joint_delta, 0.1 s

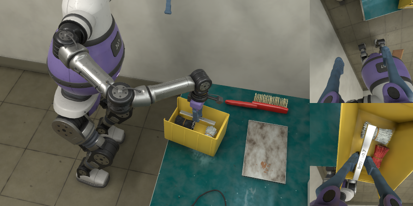R joints 76 35 -79 72 -102 89 -132, 597 -262 100, 0 0 -100, -21 -98 0, 17. L joints 118 31 -86 104 -62 101 -103, 395 111 382, 0 0 -100, 0 -100 0, 100. Torso joints 194. Camera 716 -1419 1423, -17 66 -73, 97 24 -1

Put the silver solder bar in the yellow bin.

R480495493489490475496483 L500500500501500500500500
